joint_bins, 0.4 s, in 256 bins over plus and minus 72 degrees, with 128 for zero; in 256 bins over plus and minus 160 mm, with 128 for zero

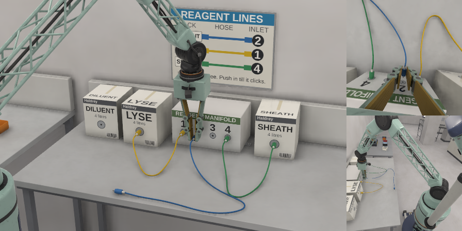R joints -9 46 96 4 34 -36, 861 146 980, 5 5 -100, -67 74 0, 15. Torso joints 219. Base. Camera -118 -1606 1909, 42 82 -39, 89 -46 -2

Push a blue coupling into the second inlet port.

128 128 128 128 128 128 0 128 128 128 128
